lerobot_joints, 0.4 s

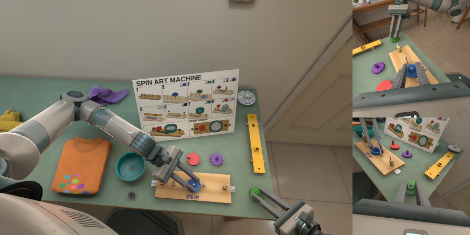R joints -5 36 17 110 -95 85 -59, 484 -341 29, 34 71 -61, 91 -42 0, 27. L joints 51 31 -88 128 -135 44 10, 385 -106 49, 4 -78 -62, -100 -6 1, 30. Torso joints 632. Base. Camera 217 -143 832, 43 27 -86, 52 -86 -2
{"right_j1.pos": -5.0, "right_j2.pos": 35.9, "right_j3.pos": 16.6, "right_j4.pos": 109.9, "right_j5.pos": -95.1, "right_j6.pos": 85.0, "right_j7.pos": -59.5, "right_grip.pos": 21, "left_j1.pos": 51.4, "left_j2.pos": 31.3, "left_j3.pos": -87.8, "left_j4.pos": 127.7, "left_j5.pos": -135.0, "left_j6.pos": 44.3, "left_j7.pos": 10.3, "left_grip.pos": 23, "t1.pos": 632.1, "forward.pos": 0.0, "left.pos": 0.0, "turn_left.pos": 0.0}

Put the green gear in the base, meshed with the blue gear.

{"right_j1.pos": -4.8, "right_j2.pos": 36.5, "right_j3.pos": 17.0, "right_j4.pos": 111.5, "right_j5.pos": -94.5, "right_j6.pos": 85.4, "right_j7.pos": -57.5, "right_grip.pos": 0, "left_j1.pos": 52.3, "left_j2.pos": 31.9, "left_j3.pos": -87.3, "left_j4.pos": 129.0, "left_j5.pos": -133.8, "left_j6.pos": 45.0, "left_j7.pos": 10.7, "left_grip.pos": 23, "t1.pos": 632.3, "forward.pos": 0.0, "left.pos": 0.0, "turn_left.pos": 0.0}
